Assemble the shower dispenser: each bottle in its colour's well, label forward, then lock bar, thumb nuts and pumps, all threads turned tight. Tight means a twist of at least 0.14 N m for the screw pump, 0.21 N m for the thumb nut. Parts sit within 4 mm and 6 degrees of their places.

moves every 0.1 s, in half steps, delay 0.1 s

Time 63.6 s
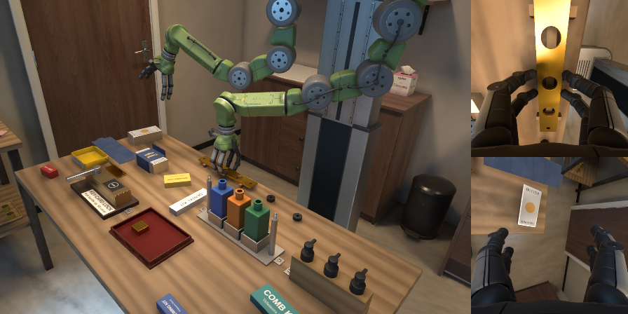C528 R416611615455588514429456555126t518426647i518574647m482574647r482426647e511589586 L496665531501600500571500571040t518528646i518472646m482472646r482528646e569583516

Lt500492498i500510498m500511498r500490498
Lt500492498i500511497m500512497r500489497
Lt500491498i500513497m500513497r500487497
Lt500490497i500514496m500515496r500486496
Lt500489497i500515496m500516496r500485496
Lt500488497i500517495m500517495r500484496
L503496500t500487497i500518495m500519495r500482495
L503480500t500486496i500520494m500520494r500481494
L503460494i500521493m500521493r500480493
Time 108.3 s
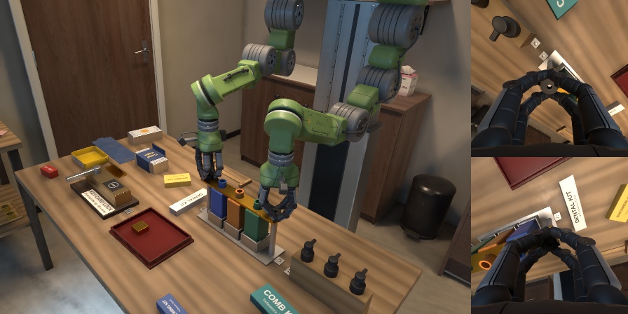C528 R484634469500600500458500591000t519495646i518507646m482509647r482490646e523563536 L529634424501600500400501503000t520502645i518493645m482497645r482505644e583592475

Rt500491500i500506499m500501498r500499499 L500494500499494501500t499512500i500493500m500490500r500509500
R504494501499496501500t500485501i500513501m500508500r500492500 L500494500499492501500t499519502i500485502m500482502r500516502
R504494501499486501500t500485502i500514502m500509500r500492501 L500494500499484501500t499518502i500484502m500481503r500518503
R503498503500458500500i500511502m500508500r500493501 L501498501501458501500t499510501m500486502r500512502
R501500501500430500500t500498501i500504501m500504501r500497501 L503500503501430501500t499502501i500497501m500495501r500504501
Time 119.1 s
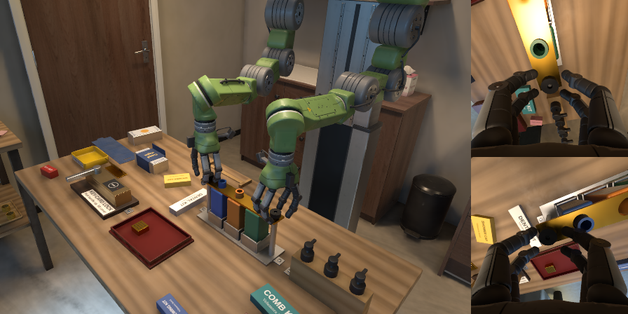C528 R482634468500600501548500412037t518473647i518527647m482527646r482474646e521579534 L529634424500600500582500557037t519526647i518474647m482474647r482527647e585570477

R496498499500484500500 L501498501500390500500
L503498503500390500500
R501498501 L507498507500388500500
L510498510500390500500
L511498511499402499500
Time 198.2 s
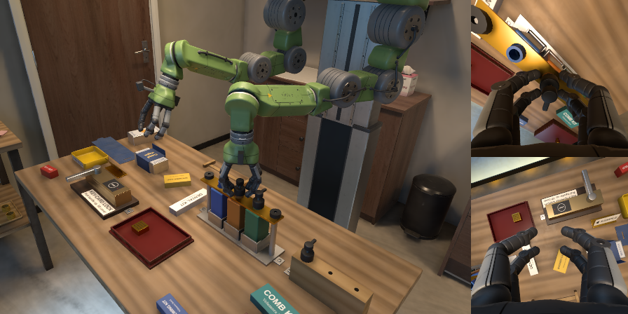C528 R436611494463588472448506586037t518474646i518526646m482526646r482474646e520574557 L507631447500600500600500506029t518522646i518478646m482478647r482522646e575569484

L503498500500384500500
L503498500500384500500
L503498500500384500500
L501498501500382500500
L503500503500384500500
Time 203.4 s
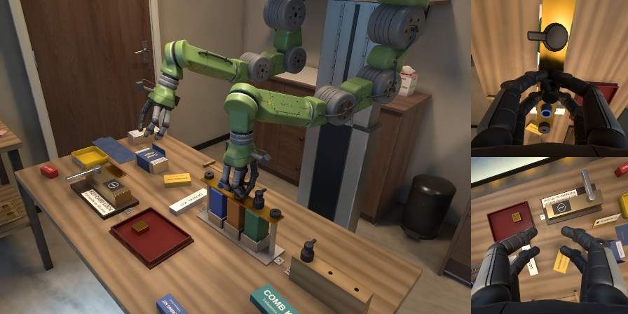C528 R436611494463588472448506586037t518474646i518526646m482526646r482474646e520574557 L507632447500600500427500432003t519510645i518490646m482493645r482510645e574582483

L503496500500608500500
L503496500500594500500
L503496500499572501500
L503496500499540501500
L501496501500514500500
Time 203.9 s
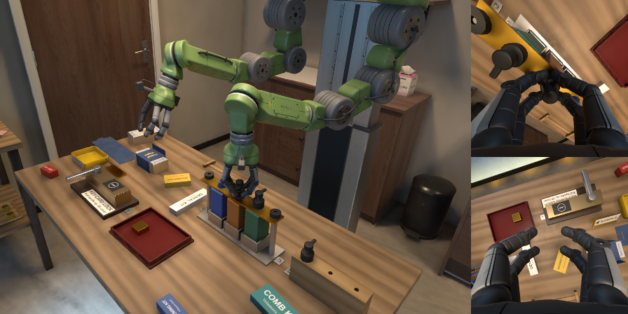C528 R436611494463588472448506586037t518474646i518526646m482526646r482474646e520574557 L507632447500600500400500508003t519510645i518491646m482493645r482510645e573585483

hold
hold
Lt499490496i500517492m500516492
L503496500500496500500t499495498i500510495m500509496r500490495
L503496500500490500500t499505500i500498499m500496500r500502499
L501496501499484501500t499511501i500489501m500487501r500511501
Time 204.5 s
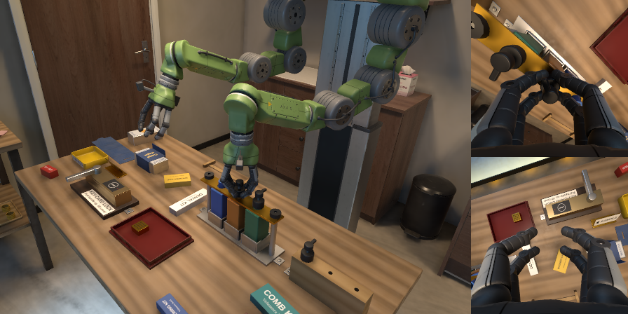C528 R436611494463588472448506586037t518474646i518526646m482526646r482474646e520574557 L507632447500600500400500508004t519511645i518490646m482492645r482510646e573585483

L501496501499464501500t499511501i500487501m500486501r500512501
L504496501500440500500t500510501i500488501m500486501r500512501
L504500501501416499500t500503501i500495501m500494501r500505501
L503500500500398500500i500499500m500499500r500501500
L503500500500390500500i500501500
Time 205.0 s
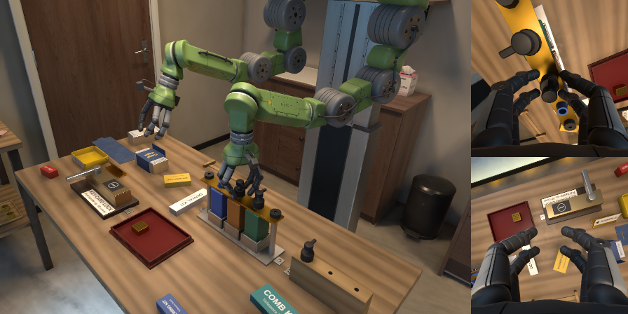C528 R436611494463588472448506586037t518474646i518526646m482526646r482474646e520574557 L507632447500600500410500456031t518523647i518477647m482476647r482523647e573583483

L501500501500388500500t500499500r500499500
L501500501500388500500m500501500
L503498503500390500500
L504498501500390500500
L503498500500388500500
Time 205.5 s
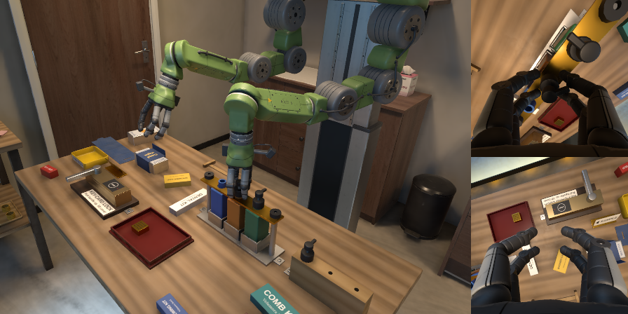C528 R436611494463588472448506586037t518474646i518526646m482526646r482474646e520574557 L507632447500600500493500400029t518522647i518478647m482478646r482522647e574579483

L503498500500388500500
L503498500500388500500
L501498501500388500500e499490499
L501498501500388500500
L501498501500388500500
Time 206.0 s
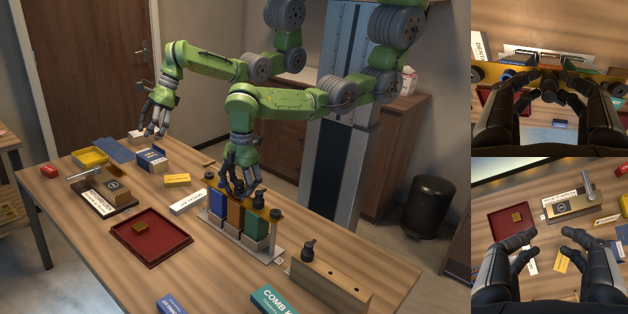C528 R436611494463588472448506586037t518474646i518526646m482526646r482474646e520574557 L507632447500600500583500444029t518522647i518478647m482478647r482522647e574574483

L503498500500388500500
L503498500500388500500
L503498500500392500500
L501498501500408500500
L503498503499428501500
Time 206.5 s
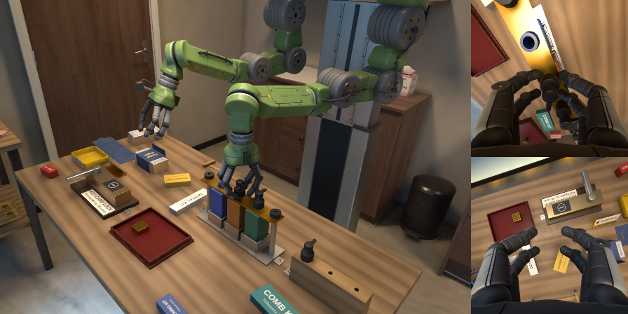C528 R436611494463588472448506586037t518474646i518526646m482526646r482474646e520574557 L507632447500600501591499542029t518522647i518478647m482478647r482522647e574569483

L503500503499460501500
L503498500500486500500
hold
hold
L503500503500502500500t500496500i500503500m500503500r500497500
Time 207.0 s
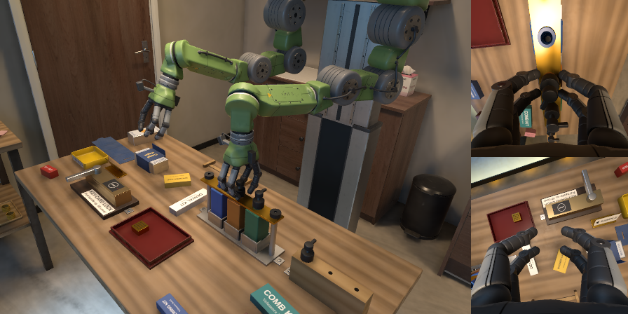C528 R436611494463588472448506586037t518474646i518526646m482526646r482474646e520574557 L507632447500600500577500564029t518522647i518478647m482478647r482522647e575567484

Lt500494500i500505500m500505500r500495500
L503498500500502500500t500494500i500505500r500495500
L503498500t500494500i500505500m500505500r500495500
L503500500500502500500t500494500i500505500m500505500r500495500
L501500501500504500500t500494500i500505500m500505500r500495500
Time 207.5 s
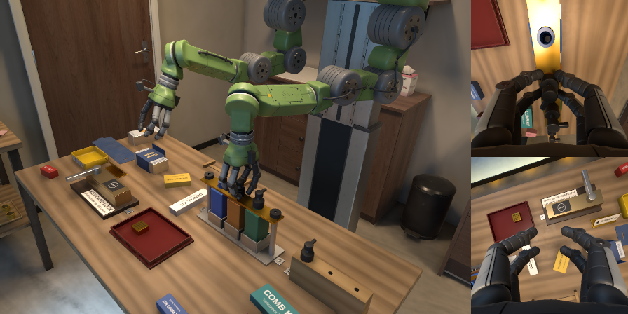C528 R436611494463588472448506586037t518474646i518526646m482526646r482474646e520574557 L507632447500600500578500563015t518514647i518483647m482483647r482516647e575567484

L501498501500506500500t500494500i500506500m500505500r500495500
L503498500500510500500t500500499i500501500m500502500r500495500
L503500500500526500500t500496498i500505498m500505498r500495498
L503500500500548500500t500491496i500512495m500512495r500489495
L501498501500576503500t500486494i500519491m500518491r500483491
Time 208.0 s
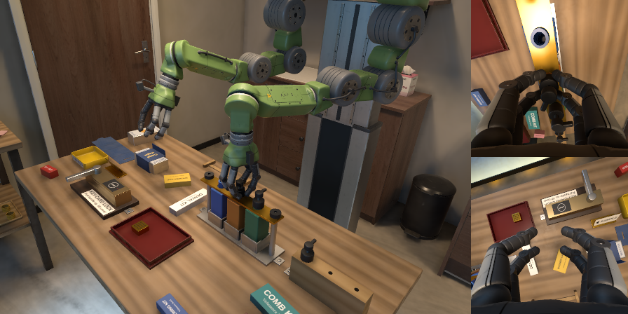C528 R436611494463588472448506586037t518474646i518526646m482526646r482474646e520574557 L507632447501600500587499550007t519510647i518487647m482488646r482511647e574568483

L501498501500600503500t500486493i500519490m500518491r500482491
L503498500500610500500i500518491
L503496500500612500500
L501496501500612500500t499489495
L501496501500612500500
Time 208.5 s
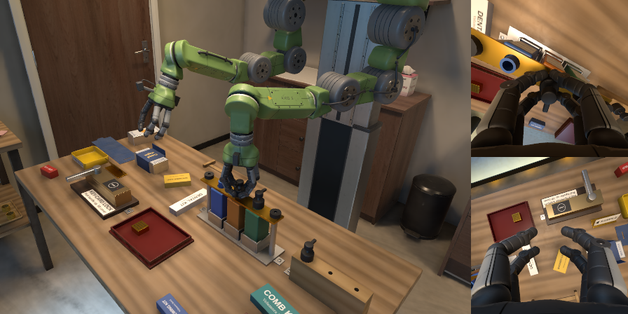C528 R436611494463588472448506586037t518474646i518526646m482526646r482474646e520574557 L507633447500600501591500458001t520507645i518490646m482491645r482509645e575572483

L501496501500614500500
L503496500499614501500
L503496500499612501500
L503496500500612500500
L501496501500614500500
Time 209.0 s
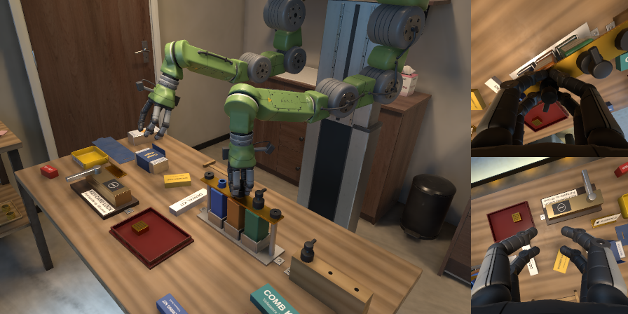C528 R436611494463588472448506586037t518474646i518526646m482526646r482474646e520574557 L507633447500600500509500400001t520507646i518490646m482491645r482509645e574576484

L503496500500612500500
L503496500500612500500
L503496500500612500500
L503496500500614500500
L503496500501610501500
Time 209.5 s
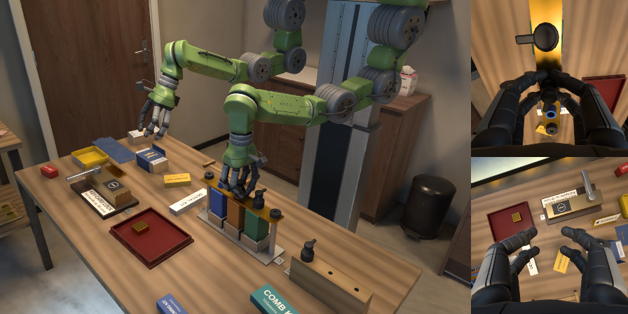C528 R436611494463588472448506586037t518474646i518526646m482526646r482474646e520574557 L506633447501600500417501444001t520507646i518490646m482491645r482509645e574581483

L503496500500594503500
L503496500499572501500
L504494501500540500500
L503494500500514500500t498491495i500514493m500513494r500487494
Lt498493497i500511495m500510496r500490496
